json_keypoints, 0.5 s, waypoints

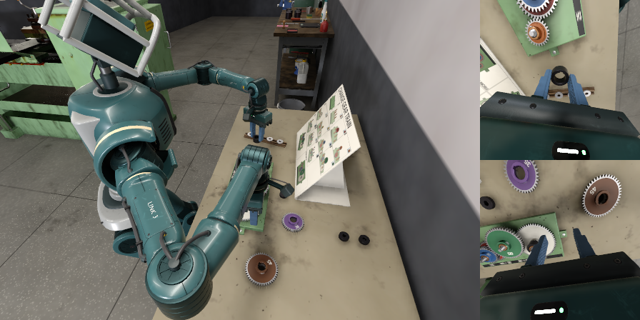R 310 -330 111, 0 0 -100, -52 -85 0, 50. L 477 13 114, 0 1 -100, -41 91 0, 32. Base. Camera 127 -709 687, 26 70 -66, 93 -38 -3
{"right": {"points": [309.9, -329.7, 231.3, 328.4, -299.8, 111.2, 291.8, -359.9, 111.3]}, "left": {"points": [477.4, 11.9, 233.6, 466.7, 36.4, 113.7, 488.1, -11.4, 113.4]}, "base": [0.0, 0.0, 0.000]}

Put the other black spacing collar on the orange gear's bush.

{"right": {"points": [310.0, -330.0, 231.4, 328.5, -299.9, 111.4, 291.8, -360.0, 111.4]}, "left": {"points": [454.3, -65.1, 230.5, 446.0, -59.1, 110.5, 462.7, -70.8, 110.5]}, "base": [-0.1, 0.1, 0.000]}
